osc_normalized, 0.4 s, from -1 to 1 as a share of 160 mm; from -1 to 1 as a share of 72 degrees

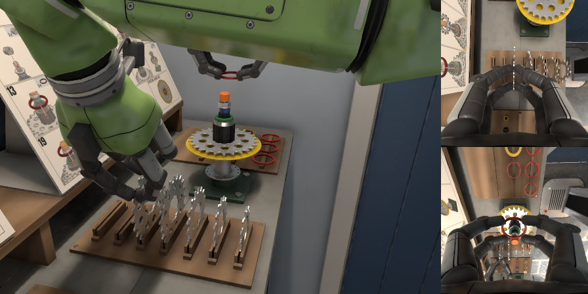R 515 -119 168, 0 0 -100, -100 0 0, 24, tips 18 -22 130, 18 18 130, -18 18 130, -18 -20 131. L 575 99 91, 0 -47 -88, -100 1 0, 0, tips 18 6 147, 18 -9 147, -18 -9 147, -18 7 147. Base. Camera 397 434 300, 22 -89 -41, -97 -24 2

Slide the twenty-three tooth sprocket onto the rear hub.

[0.002, 0.236, -0.125, 0.002, 0.000, 0.000, 0.86, 0.000, 0.000, 0.000, 0.000, 0.000, 0.000, 0.000, 0.000, 0.000, 0.000, 0.006, 0.000, 0.001, 0.003, -0.003, 0.000, 0.000, 0.000, 1.00, 0.000, -0.105, -0.060, 0.000, 0.151, -0.100, 0.000, 0.151, -0.094, 0.000, -0.149, -0.100, 0.000, 0.000, 0.000]
